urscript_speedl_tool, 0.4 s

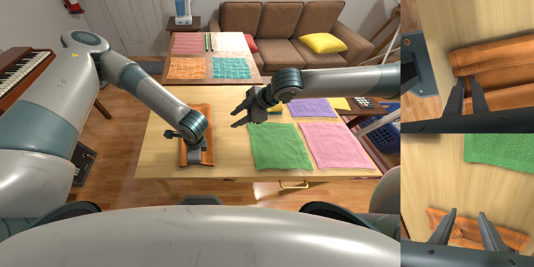R 154 479 380, -33 91 25, -4 25 -97, 50. L -22 565 220, 0 100 0, 1 0 100, 15. Base. Head 0 57. Camera 1340, 0 84 54, 100 0 0

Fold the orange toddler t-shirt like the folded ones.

speedl(in_tool([0.000, 0.000, 0.000, 0.00, 0.00, 0.00]), a=5) # right
rq_move(156) # right
speedl(in_tool([0.000, 0.016, 0.000, -0.01, 0.00, 0.01]), a=5) # left
rq_move(241) # left
set_base([0.000, 0.000, 0.000])
set_head([0.00, 0.00])
